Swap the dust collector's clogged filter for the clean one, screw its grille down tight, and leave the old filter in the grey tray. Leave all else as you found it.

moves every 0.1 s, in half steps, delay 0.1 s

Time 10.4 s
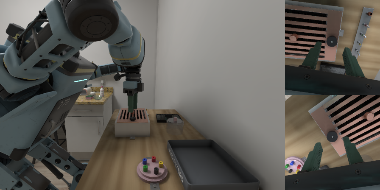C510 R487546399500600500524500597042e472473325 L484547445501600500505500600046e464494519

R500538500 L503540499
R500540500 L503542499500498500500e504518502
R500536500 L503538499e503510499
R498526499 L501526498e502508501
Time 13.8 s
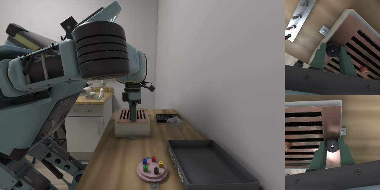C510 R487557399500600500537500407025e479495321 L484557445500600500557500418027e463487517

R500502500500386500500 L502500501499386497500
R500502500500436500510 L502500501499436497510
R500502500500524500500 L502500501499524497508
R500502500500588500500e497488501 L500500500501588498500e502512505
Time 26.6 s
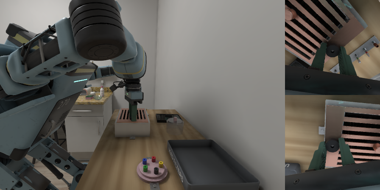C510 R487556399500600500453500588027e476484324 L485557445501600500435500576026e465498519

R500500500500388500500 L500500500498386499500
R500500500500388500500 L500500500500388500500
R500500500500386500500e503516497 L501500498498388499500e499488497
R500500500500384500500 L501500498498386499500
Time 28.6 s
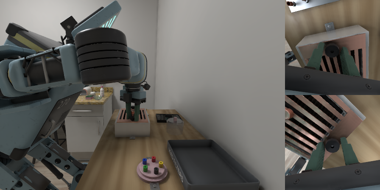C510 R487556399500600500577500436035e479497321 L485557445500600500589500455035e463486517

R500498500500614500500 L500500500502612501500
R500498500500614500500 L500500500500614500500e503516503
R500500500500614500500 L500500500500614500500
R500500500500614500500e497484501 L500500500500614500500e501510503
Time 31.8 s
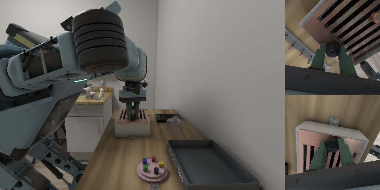C510 R487556399500600500417500444025e478491322 L485557445500600500432500427027e464493519

R500502500500386500500 L500500500498386499500
R500502500500386500500 L500500500498386499500
R500502500500386500500e501512498 L500500500498386499500e497484497
R500502500500386500500 L500500500498386499500
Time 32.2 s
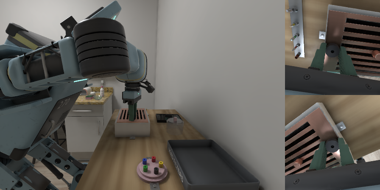C510 R487556399500600500485500401025e479494322 L485557445500600500508500400027e464490518

R500502500500386500500 L500500500498386499500e494480498
R500502500500386500500 L500500500498386499500
R500502500500386500500e501506498 L500500500498386499500
R500502500500394500500 L500500500499394497500
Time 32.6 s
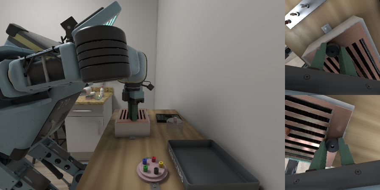C510 R487556399500600500564500423025e479497321 L485557445500600501580501440027e463486517

R500502500500432500500 L500500500499432497500
hold
R500502500500496500500
hold
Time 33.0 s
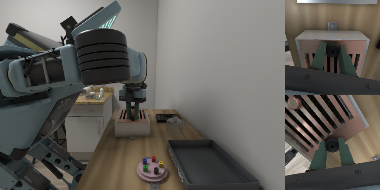C510 R487556399500600500593500464025e479498321 L485557445499600500599501486027e463484516

hold
R500502500500548500510 L500500500499546497510e498504504
R500502500500594500500 L500500500499592497508
R500500500500614500500e497488501 L502500501500612500500e503514503
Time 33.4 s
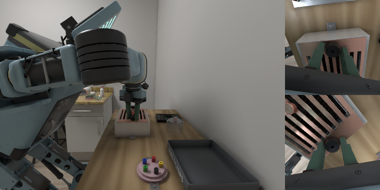C510 R487556399500600500583500445035e479497321 L484557445500600500594500465037e463485517

R500498500500614500500 L502500501502614501500
R500500500502614501500e497482503 L501500498501614498500
R500500500502612501500 L500500500500614500500
R500500500500614500500 L500500500502614501500
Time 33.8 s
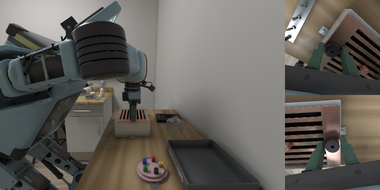C510 R487556399500600500515500401035e479495321 L485557445501600500537500407035e463488518

R500500500500614500500 L500502500502614501500e503514503
R500500500500614500500e496484498 L500500500500614500500
R500500500500614500500 L500500500500614500500
R500500500500612500500 L500500500502612501500e503510499
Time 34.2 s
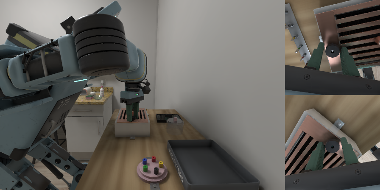C510 R487556398500600500436500423035e478492322 L485557445500600500455500411035e464491518

R500500500500614500500e497484503 L500500500503614499500
R500500500500614500500 L500500500501614498500
R500498500500614500500e496480505 L500500500500612500500
R500502500500614500500 L500502500502612501500
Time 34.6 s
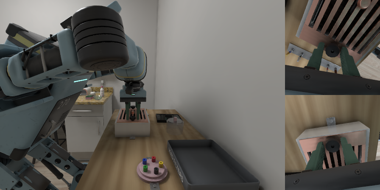C510 R487556399500600500400500496035e478489322 L485557445501600500404500474035e464494519

R500498500500612500500 L500500500502614501500
R500500500500612500500e494478504 L500500500502614501500e504508502
R500500500500614500500 L502500501500614500500
R500500500500612500500 L500500500500612500500
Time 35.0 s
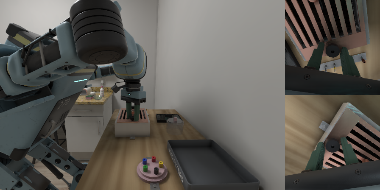C510 R488556398500600500430500571035e477485323 L485557445500600500416500554035e465497519

R500500500500614500500 L500500500501614498500e501510503
R500500500500614500500 L500498500501614498500
R500500500500598500480 L500500500502598501480
R500500500500520500500e497494503 L500502500502520501500e501500498
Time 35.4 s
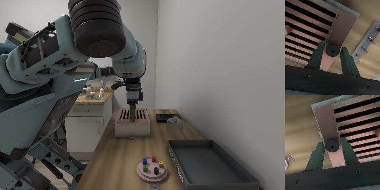C510 R487556398500600500505500600035e476481324 L485557445500600500483500599035e465499520

R500498500500436500500 L501500498498436499500
R500500500500394500500 L500500500498394499500e497488503
R500500500500386500500 L500500500498386499500
R500500500500388500500 L500500500498386499500e497488501
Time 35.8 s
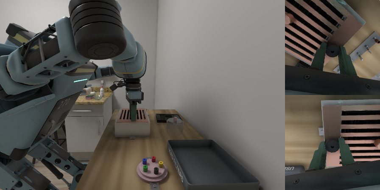C510 R487556399500600500462500593026e476483324 L485557445500600500443500582026e465499519

R500500500500386500500 L500500500498386499500
R500500500500386500500 L501500498498386499500e497488501
R500500500500386500500e503516499 L501500498498386499500
R500500500500386500500 L501500498498386499500
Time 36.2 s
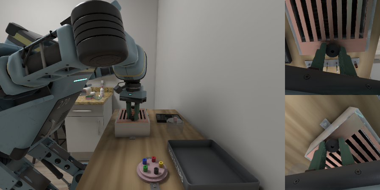C510 R487556399500600500406500534026e477487323 L485557445500600500401500512026e465496519

R500500500500386500500 L501500498498388499500e497488501
R500500500500386500500 L501500498498386499500
R500500500500386500500 L501500498498386499500e496482500
R500500500500386500500e502510496 L503500499499386497500
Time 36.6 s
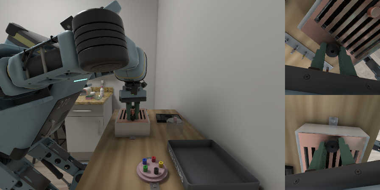C510 R487556399500600500412500453026e478490322 L484557445500600500424500435026e464494519

R500500500500386500500 L503500499499386497500
R500500500500386500500 L503498499499386497500
R500498500500386500500 L502498501498386499500e497488497
R500498500500386500500e502512496 L502498501498386499500
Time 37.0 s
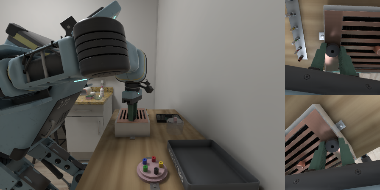C510 R487556399500600500476500403026e479493322 L484557445500600500498500400026e464491518

R500498500500388500500 L502498501499388497500
R500498500500386500500e501508498 L502496501499386497500e495480496
R502500501500386500500 L500498500498386499500
R500498500500388500500 L500498500498386499500e495480496
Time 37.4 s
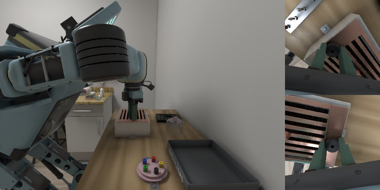C510 R487556399500600500556500417026e479496321 L485556445501600500573499432026e463487518

R500500500499396502500 L500498500500394500500
R500498500500432500500 L500498500500434500500
R500500500500474500500 L500500500500476500500
hold
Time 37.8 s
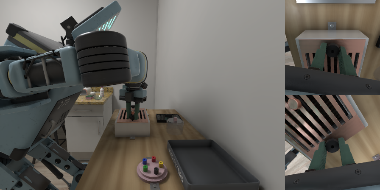C510 R487555399500600501593500464026e479498321 L485556445501600500599499486026e462484517

hold
R500492500500508500500 L500490500500508500500
R501484498500518500500 L499480502500520500500
R503472493500532500500e493476495 L498470514500534500500e486486514
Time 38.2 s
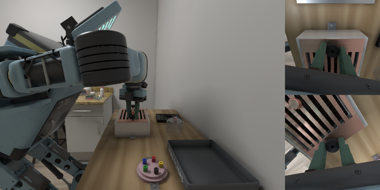C510 R487554399500600500592500461026e479498321 L485555445501600500598499482026e462484517

R505466483500544500500 L499466530500546500500
R512472460500552500500 L496476559499552502500
R519488437500556500500 L494490588502554501500
R523506427500556500500 L494498605502554501500
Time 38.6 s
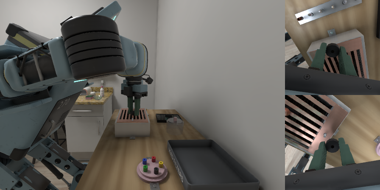C510 R489549392500600500574500433026e477494317 L484549454500600499587499451026e458483523

R522524429500556500500e469510444 L494502612502554501500e432526583
R517550448499556502500 L492506609502554501500e427526578
R509572471497556501500 L493510603502556501500e429530568
R505586489498552499500 L495532582502556501500e447538550
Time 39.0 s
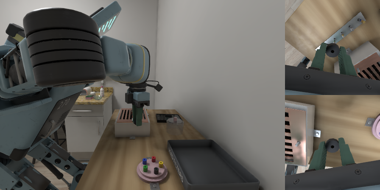C510 R494556380499600500540501408026e471497306 L482550477501600499561499420026e444489541

R502586496501548498500 L498558558502556501500e467542534
R501572498501536498500 L499584530502556501500e489540517
R498552499500522500500 L501596509500552500500e505538504
R499528502500510500500 L500586500501540498500e512530496
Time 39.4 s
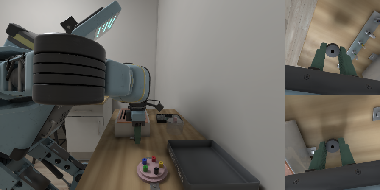C510 R494573379500600500510500401026e471504305 L482564488500600500524500403026e436497549

R500512500 L501564498501526498500e509524499
R500502500 L501536498500514500500
L502518501
hold
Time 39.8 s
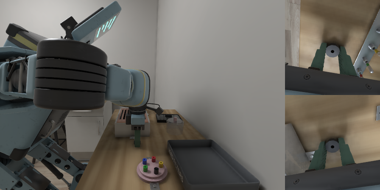C510 R494575379500600500507500400026e472506305 L482575488500600500507500400026e438503549

L500502500
hold
hold
R500502500500500500518 L500502500500500500518
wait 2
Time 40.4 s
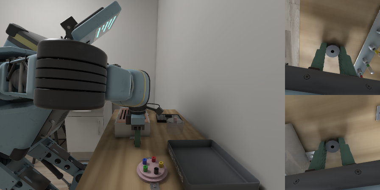C510 R494575379500600500507500400033e472506305 L482576488500600500507500400030e438503549

hold
R500494500 L500492500
R500484500 L499480502
R500462500 L500458506500500500506
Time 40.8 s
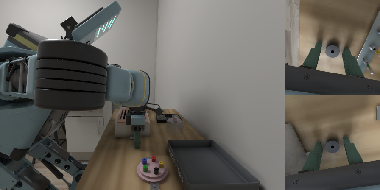C510 R494575379500600500507500400044e472506305 L482575488500600500507500400044e438503549

R500438500 L499432513
R499418502 L498412521500500500509
R498408504 L496406526e470464510
R498414516 L497418523500500500503e475470507
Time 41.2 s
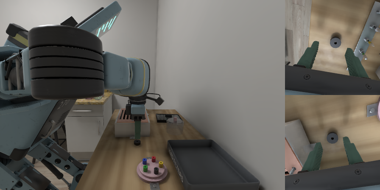C510 R494563379501600500507500400044e471501305 L482562491500600500506500400057e434499550

R493434538 L498444514
R490462563499500502497 L501472509
R487484585499500502497e536478571
R484496599500500500500e538478587
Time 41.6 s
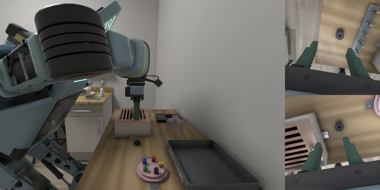C510 R492548386500600500508500400044e473493311 L481549494500600500506500400060e430495552

R482500603
R481502600
R482506598
R485512585 L500500500
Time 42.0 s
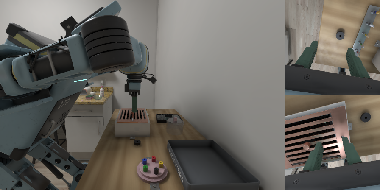C510 R488548408500600500507499400041e481490330 L481549494500600500506500400060e430494552

R488524562e511504558
R494534536
R498536514
R499530502
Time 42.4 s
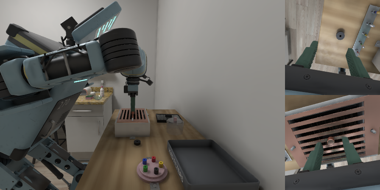C510 R486553422500600500507500400041e484492344 L481549494500600500506500400060e430495552

R500518500
R500508500
hold
hold
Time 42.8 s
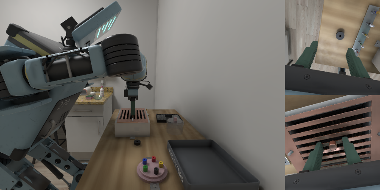C510 R486557422500600500507500400041e485494345 L481549494500600500506500400060e430495552

hold
R501500498500500500460
hold
R500500500
hold
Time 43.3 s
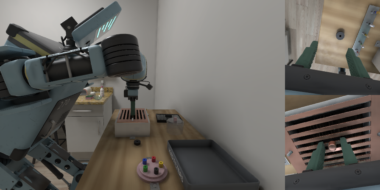C510 R486557422500600500507500400026e485494344 L481549494500600500506500400060e430495552

hold
hold
R500496500
R500488500
R500474500
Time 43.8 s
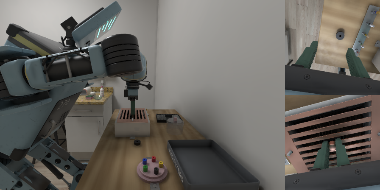C510 R486557422500600500508500400015e485494344 L481549494500600500506500400060e430495552

R500460500
R498454488
R496460468
R493474443
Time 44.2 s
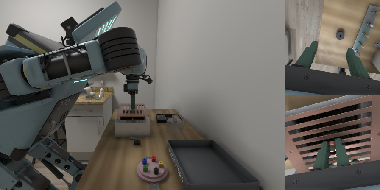C510 R485549420500600500508500400015e484491343 L481549494500600500506500400060e430495552

R488488417e481494419
R486498402e473498403
R486500395e464500397
R486500395 L503500497500496500500
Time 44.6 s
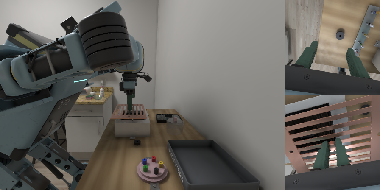C510 R483546402500600500508500400015e480489327 L481549494500600500506500400060e430495552

R484500394 L509500493500492500500
R484502394 L525500482500482500500
R484502394 L546500467500466500500
R484502394e425516409 L567502452500450500500
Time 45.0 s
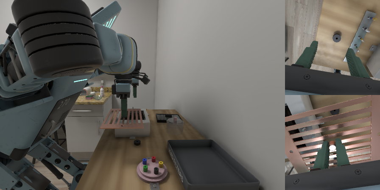C510 R480547379501600500508500400015e469492305 L485549492500600500517500401060e433494550

R485500393 L580502442500440500500e573478441
R486500395 L583502439500438500500e575480431
R486502395 L587500440498436499500e570486429
R486510406 L587502440498436499503e568490422
